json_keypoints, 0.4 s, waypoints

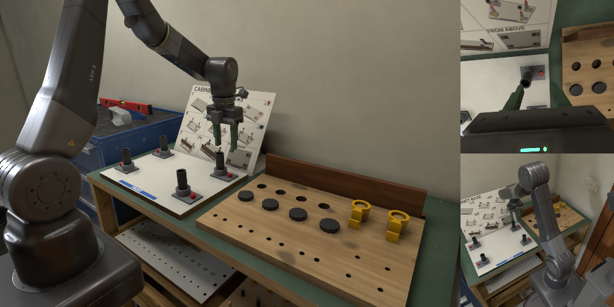R 571 -10 138, 0 0 -100, 1 -100 0, 56. Base. Camera -50 -575 443, 69 61 -37, 65 -76 -4
{"arm": {"points": [570.8, -10.0, 257.9, 570.8, 28.1, 138.0, 571.7, -47.9, 137.9]}, "base": [0.0, 0.0, 0.000]}

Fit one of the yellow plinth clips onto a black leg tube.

{"arm": {"points": [580.4, -172.6, 249.0, 579.5, -134.6, 129.0, 581.5, -210.6, 128.9]}}
